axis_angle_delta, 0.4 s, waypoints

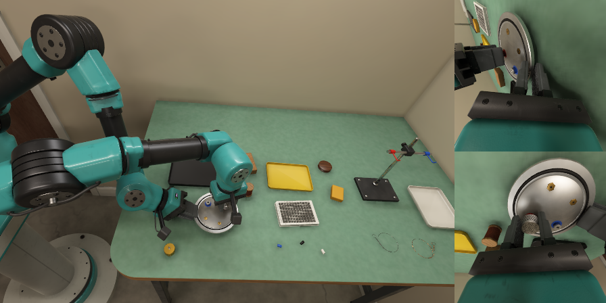R 801 48 44, 0 1 -100, -92 -38 0, 29. L 699 20 22, 80 6 -60, -60 -5 -80, 12. Camera 758 -342 708, 5 67 -74, 100 3 9

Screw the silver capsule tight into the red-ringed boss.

right position: -0.2 -0.1 1.1; gripper: 4.7
left position: -0.7 0.1 0.5; rotation: -0.63 0.52 0.58 0.9; gripper: 2.3
